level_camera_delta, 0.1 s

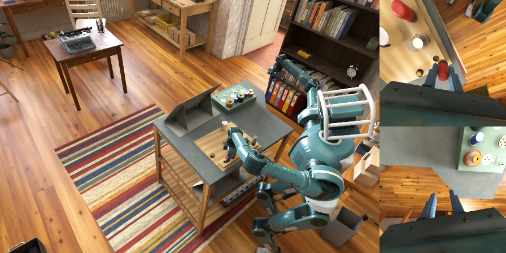R 688 1075 1589, -2 100 3, -81 -3 59, 32. L 296 1176 940, -1 100 0, -4 0 -100, 25. Base. Camera 1282, 4 70 71, 100 -5 0

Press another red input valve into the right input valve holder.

R499466501515499505500 L510480454500500500492 B500500500
